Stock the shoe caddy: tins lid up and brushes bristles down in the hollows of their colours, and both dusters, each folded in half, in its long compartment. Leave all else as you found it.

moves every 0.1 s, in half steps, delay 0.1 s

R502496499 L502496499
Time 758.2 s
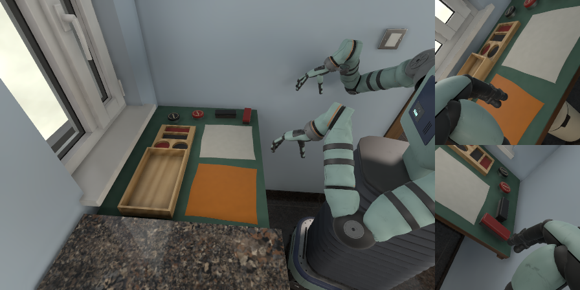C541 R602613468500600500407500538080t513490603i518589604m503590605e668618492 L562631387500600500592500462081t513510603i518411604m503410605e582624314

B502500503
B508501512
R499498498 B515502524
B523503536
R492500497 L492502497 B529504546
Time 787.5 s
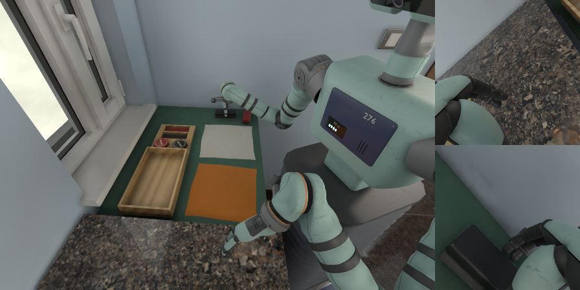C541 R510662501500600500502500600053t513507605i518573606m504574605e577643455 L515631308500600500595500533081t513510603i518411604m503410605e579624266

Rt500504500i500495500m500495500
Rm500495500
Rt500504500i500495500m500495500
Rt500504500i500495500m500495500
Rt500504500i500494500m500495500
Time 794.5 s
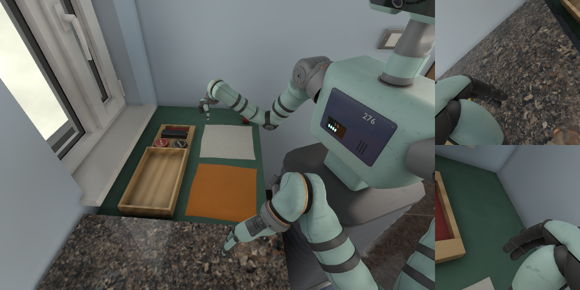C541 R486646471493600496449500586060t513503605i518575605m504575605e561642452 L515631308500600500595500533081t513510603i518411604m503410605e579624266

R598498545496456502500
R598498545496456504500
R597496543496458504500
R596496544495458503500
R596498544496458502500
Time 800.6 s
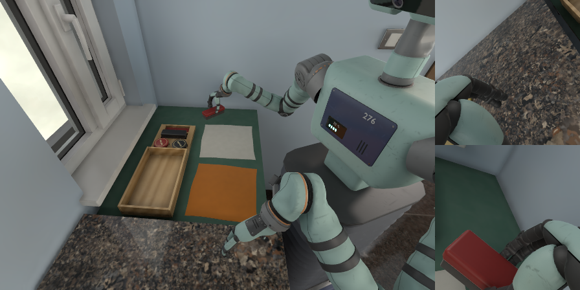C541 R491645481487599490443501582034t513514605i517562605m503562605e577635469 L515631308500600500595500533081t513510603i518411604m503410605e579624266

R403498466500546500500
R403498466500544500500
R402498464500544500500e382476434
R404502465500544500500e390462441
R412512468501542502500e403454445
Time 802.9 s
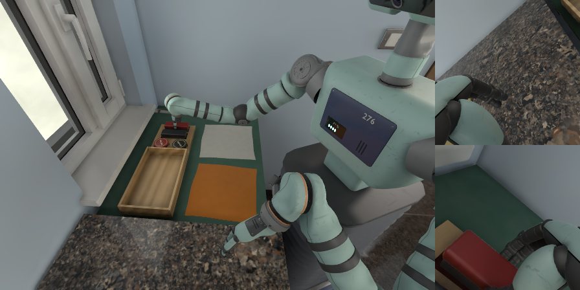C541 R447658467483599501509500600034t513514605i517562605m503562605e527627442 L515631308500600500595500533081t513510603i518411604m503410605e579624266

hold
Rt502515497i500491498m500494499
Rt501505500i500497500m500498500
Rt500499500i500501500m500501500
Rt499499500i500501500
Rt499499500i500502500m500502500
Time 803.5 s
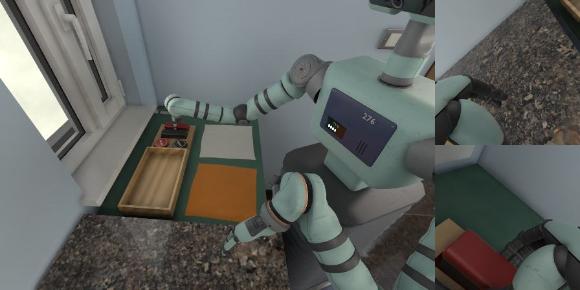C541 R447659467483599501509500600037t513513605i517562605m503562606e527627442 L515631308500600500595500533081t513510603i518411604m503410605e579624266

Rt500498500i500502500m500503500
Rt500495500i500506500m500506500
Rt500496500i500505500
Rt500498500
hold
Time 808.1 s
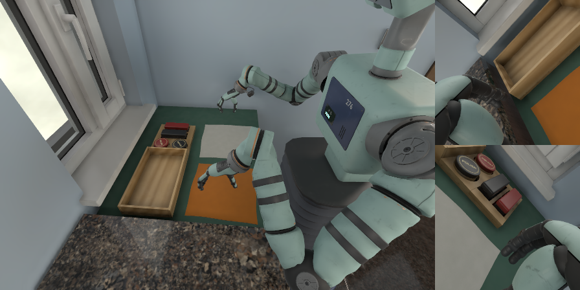C541 R513642473500600499400501506047t513509605i518569605m503569606e598630488 L500631352500600500600500497081t513510603i518411604m503410605e546624289

hold
hold
hold
hold
hold
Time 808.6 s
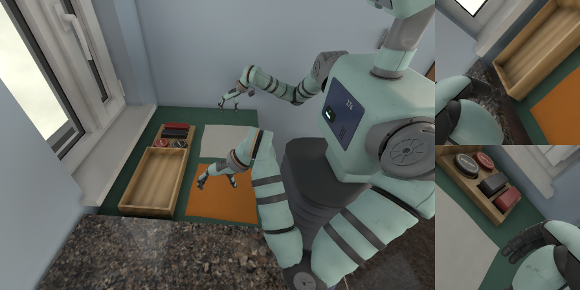C541 R513641473501600500400501507047t513509605i518569605m503569606e600630488 L500631352500600500600500497081t513510603i518411604m503410605e545624290

hold
hold
hold
Li499500500m500504500
Li498500500m500524497
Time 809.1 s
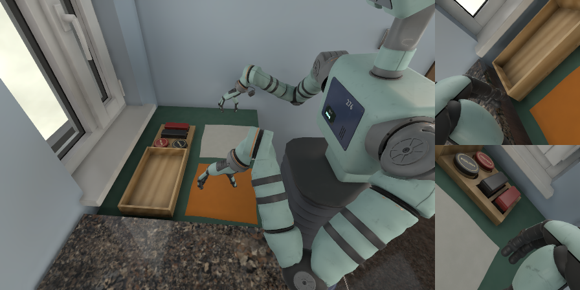C541 R513641473501600500400501507047t513509605i518569605m503569606e600630488 L500631352500600500600500497081t513510603i518411604m503411605e545624290

Li496500500m501545480
Li496500500m501546466
Lm501529461
Lm500510476
Lm501503489
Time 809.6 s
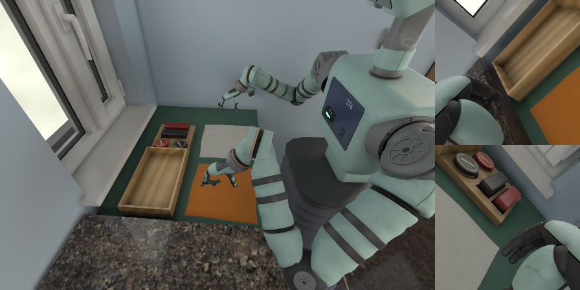C541 R513641473501600500400501507047t513509605i518569605m503569606e600630488 L500631352500600500600500497061t513510603i513412604m505462569e545624290

Lm501501496
hold
Rt500499500i500503500m500497499
Rt500493501i498509501m500483491
Rt500486500i497516500m501470475
Rt500483499i496515499m502472466
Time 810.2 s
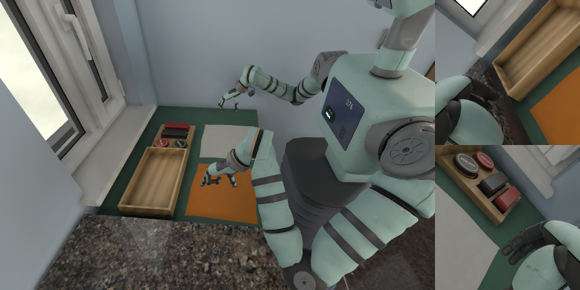C541 R513642473501600500400501507048t513508605i517572606m503565604e600630488 L500631352500600500600500497060t513511603i513412604m506463563e545624290

Rt500486498i497511498m502484467
Rm501494482
Rm500498493
Rm500500496
hold
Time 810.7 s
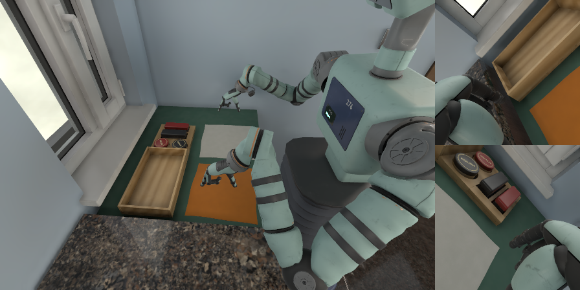C541 R513642473501600500400501507060t513490603i513588604m505536566e600630488 L500631352500600500600500497060t513511603i513412604m506463563e545624290

hold
hold
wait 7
Rt500508501i499493501 L505500520t500498501i500503501
Rt500510501i499490501 L508504543t500492501i500509501
Rt500509501i500491501 L511508566t500488501i500512501
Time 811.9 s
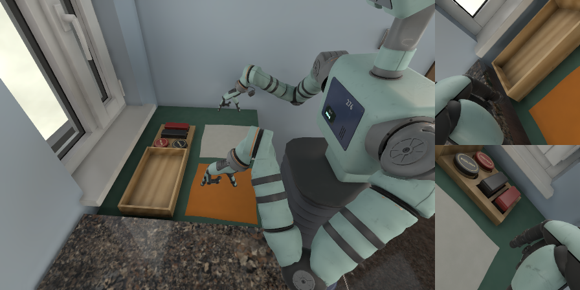C541 R513641473501600500400501507059t513491603i513587604m505537563e600630488 L500631353500600500600500497060t513510603i513413604m506463563e544625292

Rt500507500i500493500 L515510584500502500500t500488501
Rt500503501i500497501 L516510590
Rt500510501i500491501m500500499 L516510590t500495501i500502500m500500499
Rt500504500i500496500 L517510592502502499500t500508498i500499499m499500500
Rt500510500i500490500m500500498 L517510592t500503499e470472562
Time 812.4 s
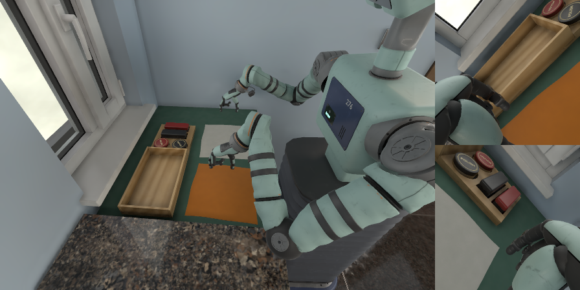C541 R513642474501600500400501507041t513502605i513576606m505537562e600630488 L503635376500600499600500496040t513496606i513425606m506463562e540626311

R501498497t501514499i501486499m500500497 L516510590t500501499e451444549
R501498497t500497500i500504500m500500501 L515510589503502501500e449432550
L513512589t500497499e459432561
R504498498 L513512589502502499500t500492501i500510501m501500499e482452572
R504508498 L514518587t501481500i501521499m501500497e504476576
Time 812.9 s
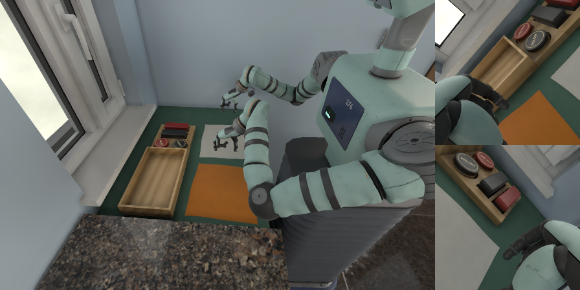C541 R513642473501600500400501507033t513508605i513571606m505537562e600631488 L507639402500600499600500495042t513498605i513424605m505463562e529613328

R504520498 L516530581502502499500t499500500i500499500m501500500e506476571
R504542498 L514552564m500500501e498464555
R501560497 L509566545t499509499i499487500e494462541
R500558496 L503562523e496472524
R501546497 L501548506e497484513
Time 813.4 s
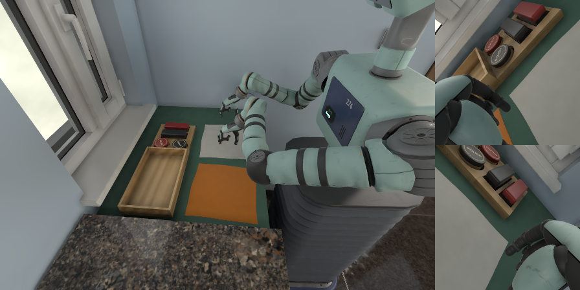C541 R513651474501600499400501506040t513503605i513575606m505537562e603635483 L510651423500600499600499494037t512495605i513426605m505463562e530604346

R503522496 L501524497e497492504
R504504498
hold
hold
hold
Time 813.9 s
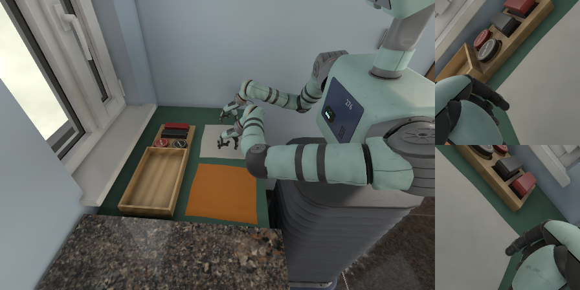C541 R513658473501600500400501506040t513503605i513575606m505537562e605637481 L510658424501600500600499494039t512496604i513425605m505463562e529602348

hold
hold
L503494496
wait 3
R502516499 L502516499e500494504
R502532499 L502534499e502492508
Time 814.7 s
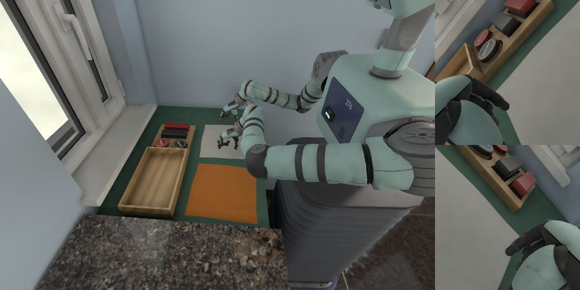C541 R513658473501600500400501506040t513503605i513575606m505537562e605637481 L510658423501600500600499494039t512496604i513425605m505463562e529602348

R502536499502500499500 L502536499e506500508
R501532497 L502532499502502499500
R503522496 L502522499
R504512498 L501512497
R502508499 L501508497500500500500
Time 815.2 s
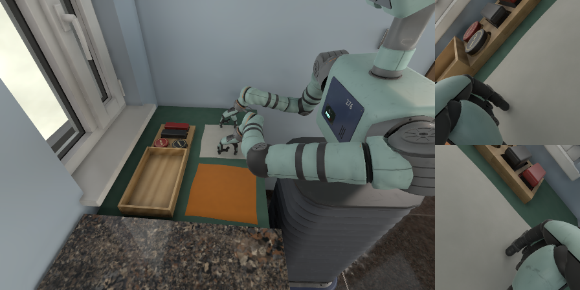C541 R513667473501600500400501506040t513503605i512575605m505537562e607638477 L510667424501600500600499493039t512496604i512425605m505463562e530603349

Rt501504500i501494500m500500499 Lt500501500
Rt501508500i501489500m500500497
R500508500t501510500i501488500
Rt501513500i502486500m500500497 Lt500497500i500505500
Rt502525497i503474497m500500497 Lt500491500i500510500
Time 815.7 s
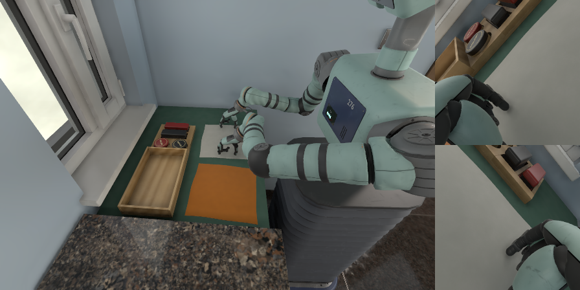C541 R513667473501600500400501506039t512504605i512575605m505537560e607638477 L510667424500600500600500493039t512496604i512425605m505463562e531603349

Rt503538492i504462492 Lt500488500i500514500
Rt503539490i504462490m500500497 L501506497t500492501i500502501
Rt504536487i504470487 Lt501485500i501516500m500500499
Rt503527488i503483492m500500498 Lt502472496i503529496m500500497
Rt502521491i502487494m500500498 Lt504461490i505541489
